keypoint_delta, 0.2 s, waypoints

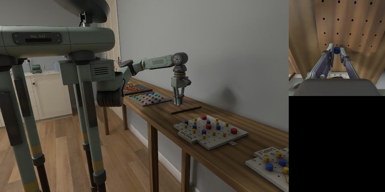R 190 321 958, 0 100 0, 89 0 45, 16. Base. Camera 383, -1 28 96, 100 4 0

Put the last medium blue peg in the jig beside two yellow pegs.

R504483479515501508485501494 B500500500
